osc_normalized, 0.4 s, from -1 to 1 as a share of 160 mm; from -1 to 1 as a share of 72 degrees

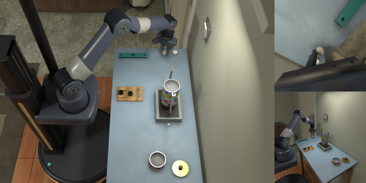R 544 334 48, 0 0 -100, -80 59 0, 26. Base. Camera 390 -737 1284, 0 54 -84, 100 1 1

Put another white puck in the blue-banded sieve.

[-0.081, -0.283, 0.476, 0.000, 0.000, 0.000, 0.67, 0.000, 0.000, 0.000]
